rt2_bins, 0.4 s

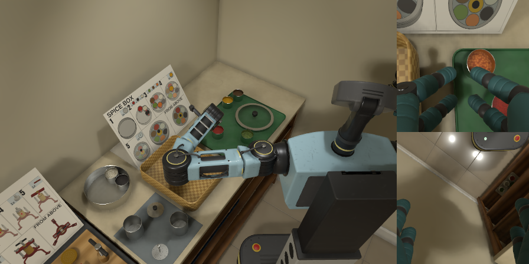R 333 -297 1079, 0 0 -100, 0 100 0, 112, tips 19 -66 131, 19 66 131, -19 66 131, -19 -66 131. L 417 437 935, 47 24 -85, 71 -67 20, 14, tips 19 15 131, 19 -15 131, -19 -14 131, -19 14 131. Base. Camera -553 445 1986, 67 0 -74, -1 -100 0

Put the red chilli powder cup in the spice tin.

0 128 128 128 128 128 128 0 128 128 128 128 128 128 128 128 128 128 128 128 149 95 107 127 129 124 222 128 128 128 128 128 128 128 128 128 128 128 128 128 128 128
